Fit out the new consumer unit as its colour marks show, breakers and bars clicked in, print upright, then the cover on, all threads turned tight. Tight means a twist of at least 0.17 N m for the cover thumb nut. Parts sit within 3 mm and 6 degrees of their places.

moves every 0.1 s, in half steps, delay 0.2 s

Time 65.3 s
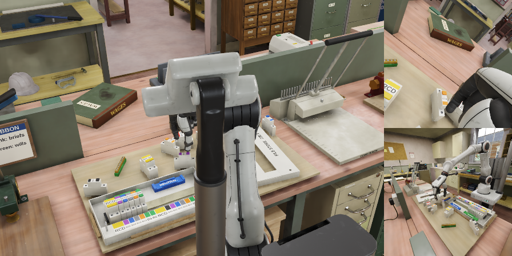C532 R488716580500600499452501588043t522522677i521611678m509562605r486557594l469556585e521616458

R558504601
R555506596
R543510575
R530514550502498498500
R512508521
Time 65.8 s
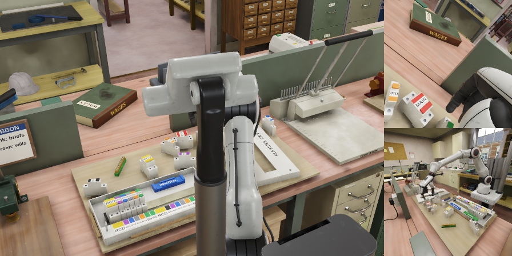C532 R502718606499600499451501587043t522522677i521611678m509562605r486557594l470556585e525628479

R503502505
hold
hold
hold
R498498498
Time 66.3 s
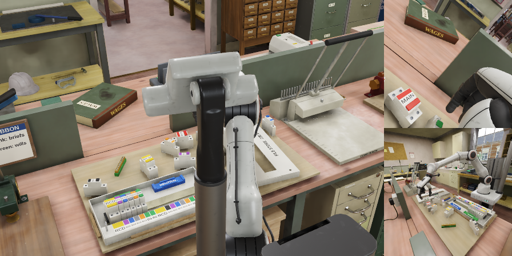C532 R504719609500600500450500587043t522522677i521611678m509562605r486557594l470556585e526631482

R497496497
R497496495
hold
hold
hold
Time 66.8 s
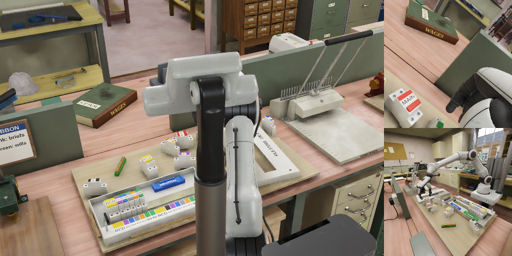C532 R504719608500600500450500587043t522522677i521611678m509562605r486557594l470556585e526630482

R500514500t500506500i500495500
R500530500502502500500
R500536498i500495500
R500526498t500505500i500494500
R500518498t500505500i500494500
R500510498t499505500i499494500
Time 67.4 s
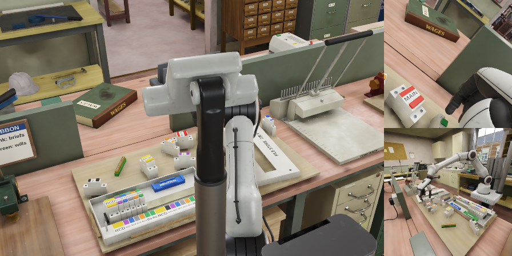C532 R504725609500600500451499587035t522528677i522606678m509562605r486557594l470556585e526631483

Rt499505500i499494500
Rt500505500i500494500
Rt500505500i500493500
Rt500501500i500498500
Rt500506498i500493498m500500499r500500499l500500499
